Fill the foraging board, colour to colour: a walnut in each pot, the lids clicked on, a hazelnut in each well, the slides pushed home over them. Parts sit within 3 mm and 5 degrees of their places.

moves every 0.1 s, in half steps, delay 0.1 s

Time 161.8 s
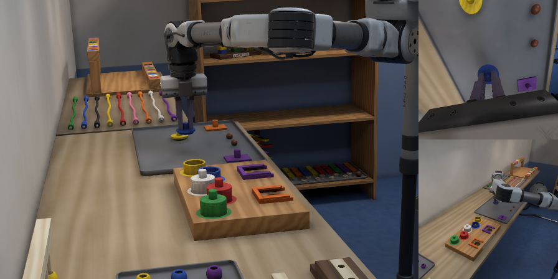C514 R486594674499600501599501515015e549529605

R517484390e567498442
R519482391e565502448
R520482392
R519484391
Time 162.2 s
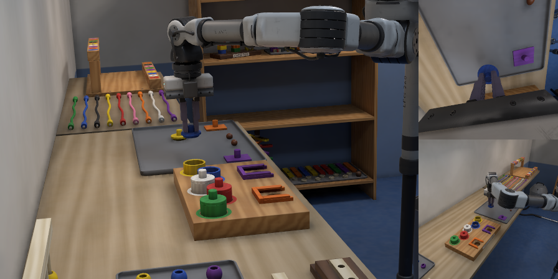C514 R490590651500600501599500515015e563529593

R519486391
R519488391
R519494391
R519498391
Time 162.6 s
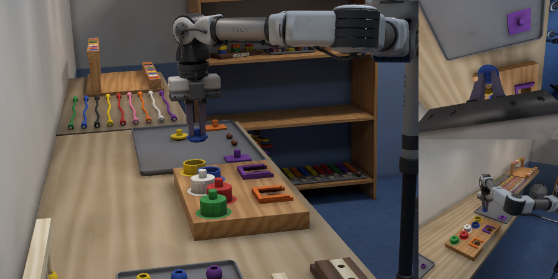C514 R494587627500600500599500515015e577529586

R519500394
R518502398
R515510420499502499500
R509514444
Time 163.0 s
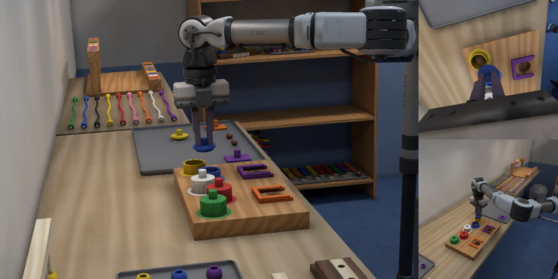C514 R498588605500600500599500515015e586530583

R505510470
R501504490
hold
hold
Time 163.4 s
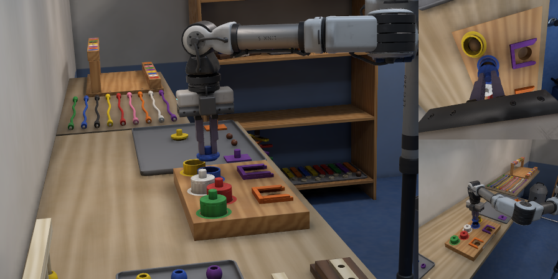C514 R499590600500600500599500514015e587531582

R500516500
R500532500
R500534500
R500526500
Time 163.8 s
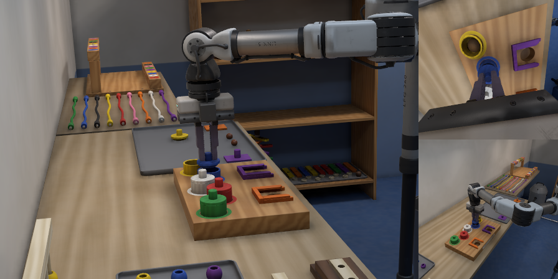C514 R499595600500600500599500514015e587533582

R500520500
R500520500
R500522500
R500528500
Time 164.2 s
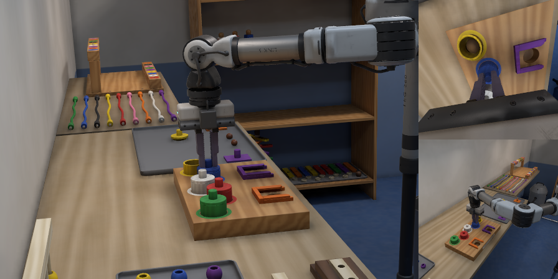C514 R499597600500600500599500514015e587534582

hold
R500522500
R500512500
R500502500
hold
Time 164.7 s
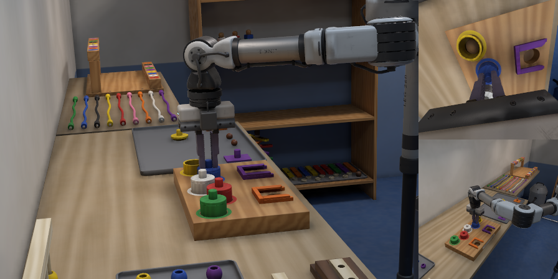C514 R499597600500600500599500514015e587534582

R501500499
hold
hold
hold
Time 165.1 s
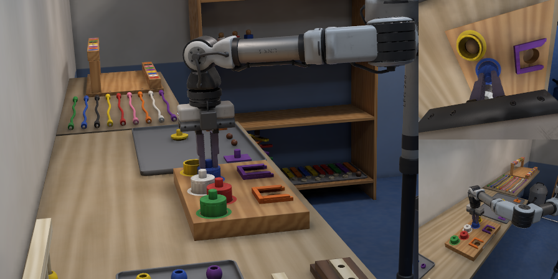C514 R499597600500600500599500514015e587534582

hold
hold
R500502497
hold
hold
R500502500500498500519
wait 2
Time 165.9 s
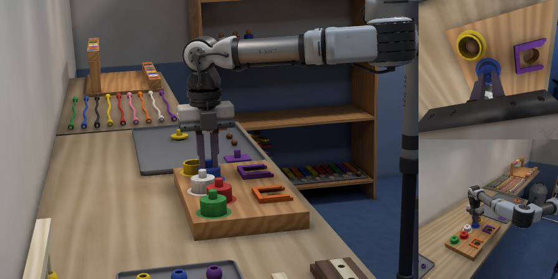C514 R499597600500600501599500515015e588535582

hold
hold
R499502499
R499498499
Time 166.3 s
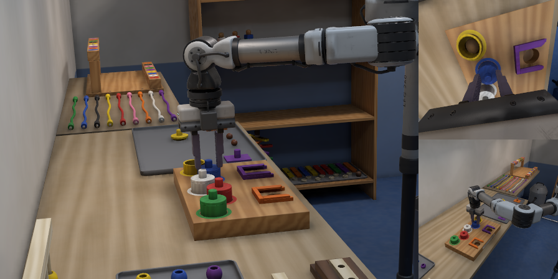C514 R499597600500600501599500515034e588535582

R500476500
R499450507
R495442533
R487450566
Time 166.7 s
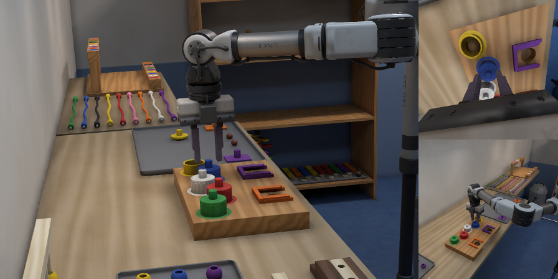C514 R499590601500600500599500515034e587530582

R483474592
R482496605
R480508610
R480512610
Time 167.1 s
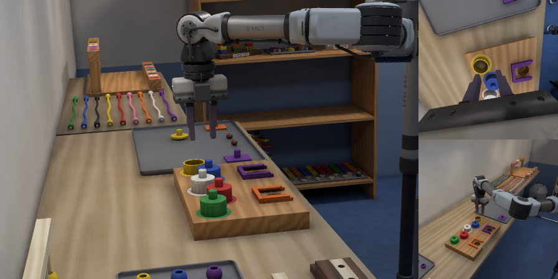C514 R495586621500600500599500515034e577527586

R481514609
R481514609
R481512609
R481512609500500503500
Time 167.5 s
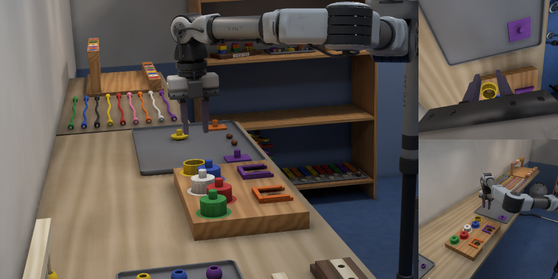C514 R491589644501600500599499515034e564527593

R481512609
R481512609
R480512610
R480514610
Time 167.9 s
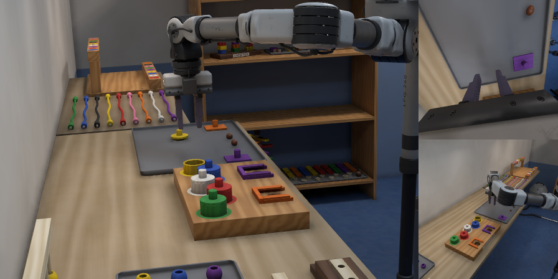C514 R487591667500600500599500515034e550528605

R481512609
R481512609e441516570
R481512609
R481512609
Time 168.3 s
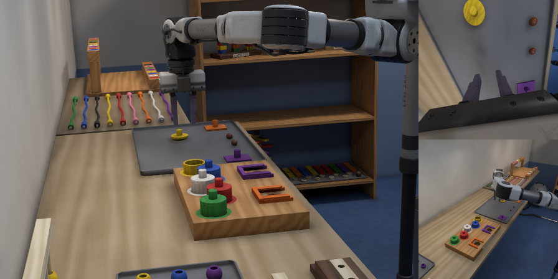C514 R483594690500600500599500515034e536530620

R482514605
R483518597
R488526574
R492528549
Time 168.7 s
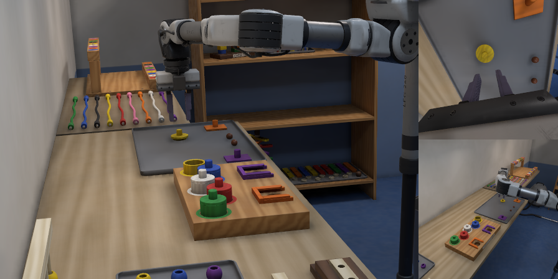C514 R480598712500600500599500515034e527533637

R496518523
hold
hold
R500500500
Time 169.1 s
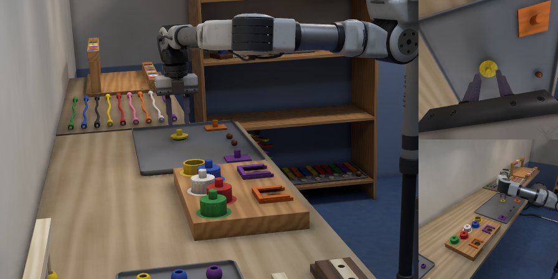C514 R479601716500600500599500515034e526534639

hold
hold
R500520500
R500538500500498500500
R500538500
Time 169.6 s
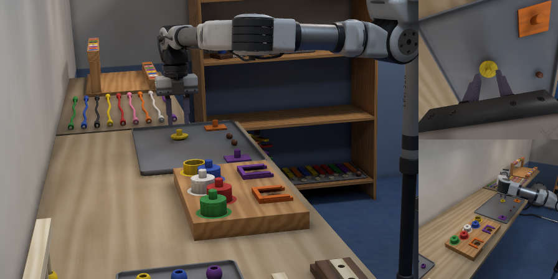C514 R479603716500600500599500515034e526536639

R499524501
R500512503
R501506501
hold
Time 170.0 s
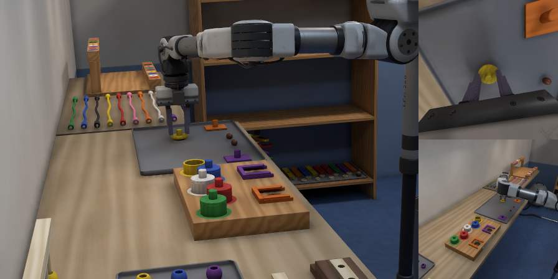C514 R479608717500600500599500516034e526538640

hold
R500498500500500500474
hold
R500500500
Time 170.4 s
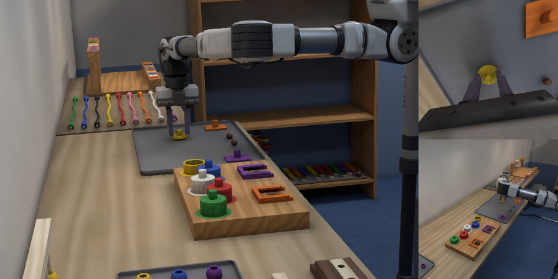C514 R479608717500600500599500516034e526538640

hold
hold
hold
R499496499
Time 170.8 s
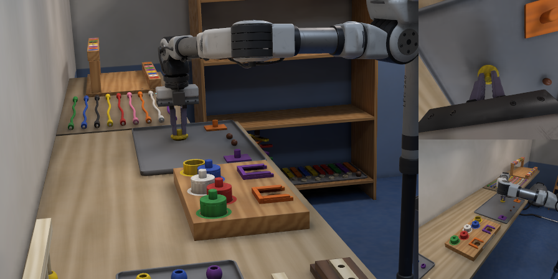C514 R479608717500600500599500516015e526538640

R500474497
R502450489
R506442454
R509450417
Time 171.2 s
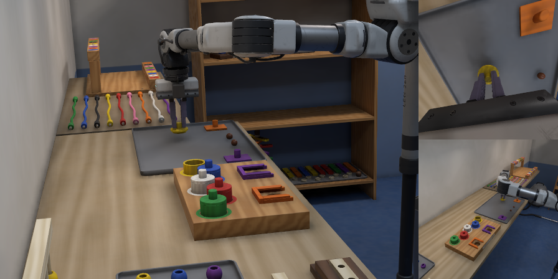C514 R480600713500600500599500516015e528533636

R512468393
R514480387
R516486386
R513486386
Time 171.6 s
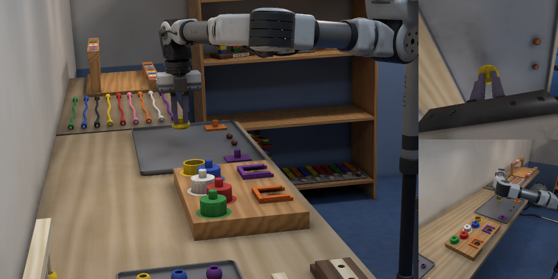C514 R482594689500600500599500516015e538530617

R513486386
R514486384
R514486384499500499500
R513486386
